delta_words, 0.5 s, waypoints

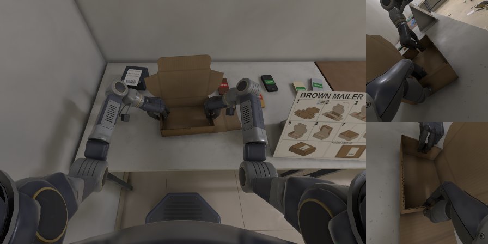R 130 647 404, 1 99 -15, -89 7 46, 0, tips 10 40 123, 17 49 124, 7 45 62, -10 43 56, -22 42 50. L -101 639 398, 17 99 1, -98 17 -6, 3, tips 16 -37 123, 22 -56 124, 3 -56 122, -11 -44 56, -22 -42 51. Base. Head 0 59. Camera 682, 0 86 51, 100 0 0

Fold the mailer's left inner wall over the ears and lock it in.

R down 2 near 1 tipaway 0t507521491i504481490m500499501r500500500l501500500 L right 1 down 22 near 1 tipaway 0 close 3t505462478i497519491m502516493r500500500l500500500 B500500500 E500500
